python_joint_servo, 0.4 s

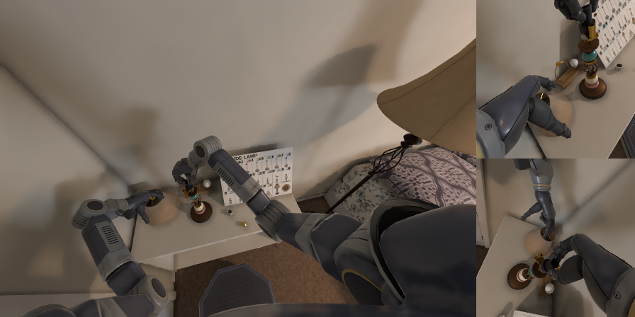R joints -19 37 -16 74 30 -80 -33, 491 109 330, -1 0 -100, 35 94 0, 15, tips 13 31 124, 24 60 125, 6 60 125, -10 42 56, -22 41 51. L joints 15 14 17 83 33 -85 -54, 462 280 223, -9 -19 -98, -90 43 0, 96, tips 14 10 124, 24 -103 125, 6 -104 125, -10 -40 66, -22 -39 60. Torso joints 786. Base. Camera 109 -17 902, 62 -15 -77, -23 -97 0
right.servo_j([-0.325, 0.651, -0.271, 1.299, 0.531, -1.388, -0.572])
right.gripper.move(0.015)
right.move_thumb(0.013, 0.031, 0.124)
right.move_index(0.024, 0.060, 0.125)
right.move_middle(0.006, 0.060, 0.125)
right.move_ring(-0.010, 0.042, 0.056)
right.move_little(-0.022, 0.041, 0.051)
left.servo_j([0.269, 0.242, 0.304, 1.453, 0.574, -1.481, -0.934])
left.gripper.move(0.096)
left.move_thumb(0.014, 0.010, 0.124)
left.move_index(0.024, -0.103, 0.125)
left.move_middle(0.006, -0.104, 0.125)
left.move_ring(-0.010, -0.040, 0.066)
left.move_little(-0.022, -0.039, 0.060)
torso.move(0.786)
base.move(0.000, 0.000, 0.000)

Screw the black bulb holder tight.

right.servo_j([-0.495, 0.564, -0.274, 1.438, -0.043, -1.371, 0.304])
right.gripper.move(0.000)
right.move_thumb(0.017, 0.043, 0.121)
right.move_index(0.023, 0.054, 0.123)
right.move_middle(0.006, 0.055, 0.123)
right.move_ring(-0.011, 0.043, 0.056)
right.move_little(-0.022, 0.042, 0.051)
left.servo_j([0.269, 0.243, 0.304, 1.451, 0.574, -1.480, -0.935])
left.move_thumb(0.015, 0.009, 0.125)
left.move_middle(0.006, -0.104, 0.126)
left.move_ring(-0.010, -0.040, 0.065)
left.move_little(-0.021, -0.039, 0.059)
